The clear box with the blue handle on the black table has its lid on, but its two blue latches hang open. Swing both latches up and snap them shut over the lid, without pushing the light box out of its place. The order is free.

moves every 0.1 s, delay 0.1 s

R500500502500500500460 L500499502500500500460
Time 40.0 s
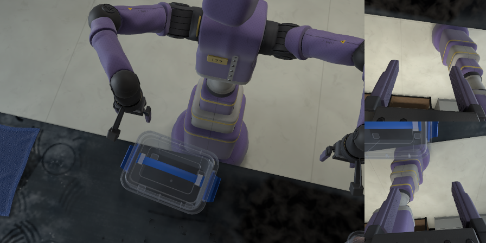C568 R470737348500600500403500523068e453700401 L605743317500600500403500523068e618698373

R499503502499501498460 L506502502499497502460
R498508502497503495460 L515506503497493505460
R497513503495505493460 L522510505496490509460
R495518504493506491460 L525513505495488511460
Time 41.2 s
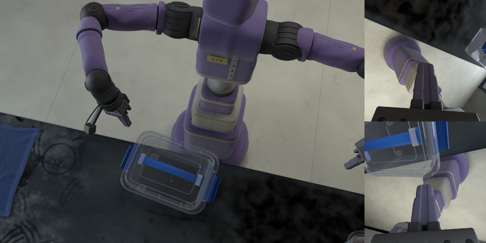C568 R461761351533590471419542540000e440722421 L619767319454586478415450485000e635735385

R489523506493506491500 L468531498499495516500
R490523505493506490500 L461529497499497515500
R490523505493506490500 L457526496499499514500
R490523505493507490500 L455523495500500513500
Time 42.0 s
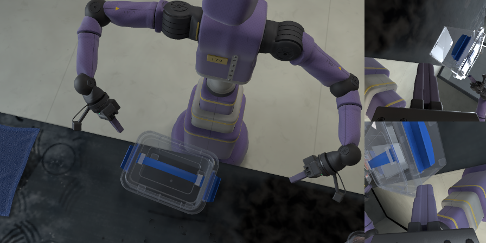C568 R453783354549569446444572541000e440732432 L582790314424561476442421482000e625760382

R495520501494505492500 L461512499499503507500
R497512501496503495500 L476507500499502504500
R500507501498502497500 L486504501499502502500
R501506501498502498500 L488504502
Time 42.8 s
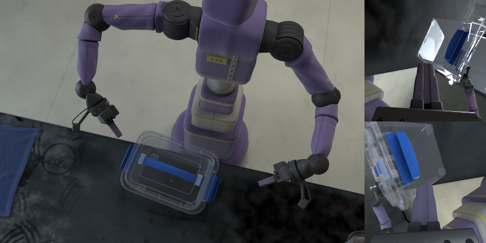C568 R451793354552557436458582538000e440734429 L562796314417553480449415487000e616769378

R501504502499501498500e502509500 L471509502499503504500
Re501507500 L475507502499503503500
L489503502
R501499501
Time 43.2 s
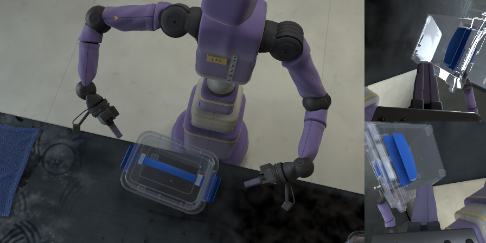C568 R451794354552555435459583538000e440737430 L552799314415549483452413490000e610773376

hold
hold
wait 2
R502499502 L502499501
hold
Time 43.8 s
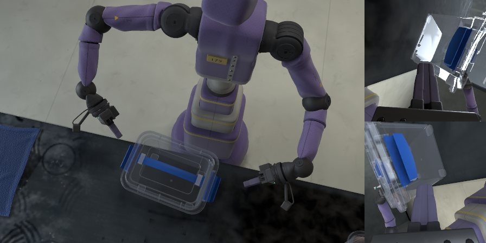C568 R451794354552555435459583538000e440736430 L553800314415549483452413490000e611773376

L502499502
hold
L501499501
hold
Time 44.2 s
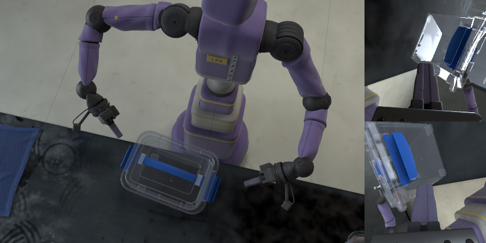C568 R451794354552555435459583538000e440736430 L553799314415549483452413490000e611773376

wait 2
Re501503499
Re501505500
Re501509503 Le499500498
hold
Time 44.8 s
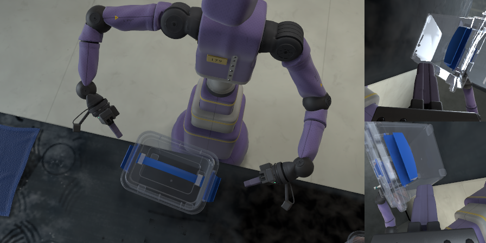C568 R451794354552555435459583538000e441738430 L553799314415549483452413490000e611773376

Re502509503
Re503512505
Re503513505
Re504514506
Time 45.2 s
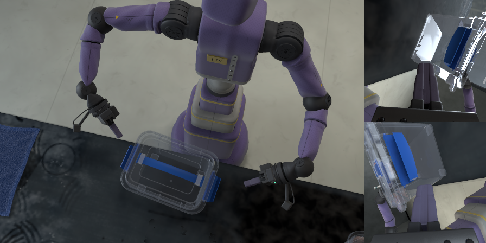C568 R451794354552555435459583538000e442742432 L553799314415549483452413490000e611773376

Re505518505
Re507522506
Re509525505
Re511527504
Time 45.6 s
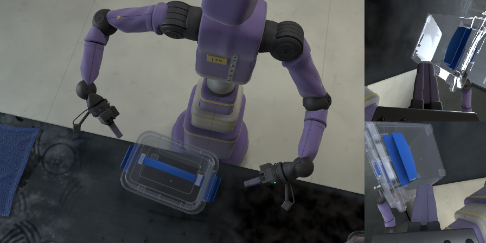C568 R451794354552555435459583538000e445750435 L553799314415549483452413490000e611772376

Re513529501
Re512523499
hold
hold
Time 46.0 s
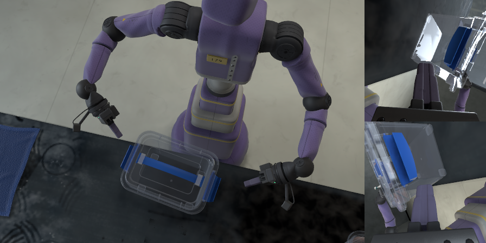C568 R451794354552555435459583538000e449759436 L553799314415549483452413490000e611772376

hold
hold
R505506496499501498500 L489503501500501501500
R508514490498501496500 L478507501
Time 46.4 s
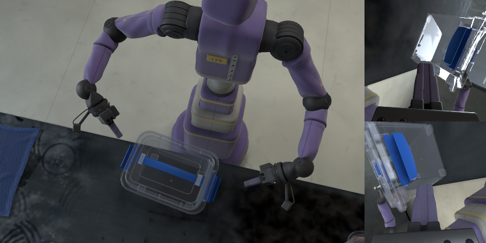C568 R452795353552554434461584538000e449760435 L551800314414548483453413490000e609773376

R509516487498501495500 L472508501499502501500
R511515486498502495500 L471507501499502502500
R513513484498502495500 L470506501499502502500
R514510483498501496500 L471504501499502502500
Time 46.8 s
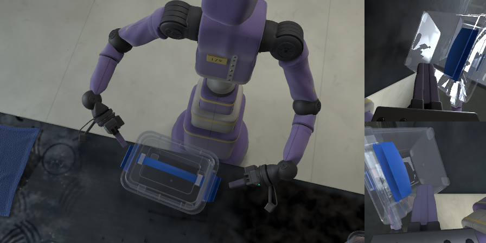C568 R456803346555548432468588536000e453768429 L538804314413546485454411492000e601776373

R513505484499501497500 L474502500
R511500487 L479498499
R503490495 L493490498
R495481502 L506481498
